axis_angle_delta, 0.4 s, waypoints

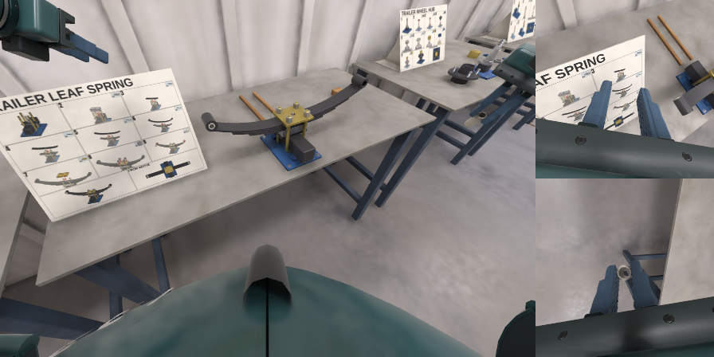R 519 -478 240, 18 15 -97, 71 66 23, 16. L 543 335 351, 74 -14 -66, -18 -98 0, 32. Base. Head 0 48. Camera 108 0 484, 67 0 -74, 0 -100 0

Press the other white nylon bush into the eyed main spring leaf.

right position: 4.5 2.2 -1.6; rotation: -0.69 -0.71 0.11 25.0; gripper: 0.0
left position: 0.0 0.0 0.0
base: 0.0 0.0 0.0
head: 0.0 -0.1
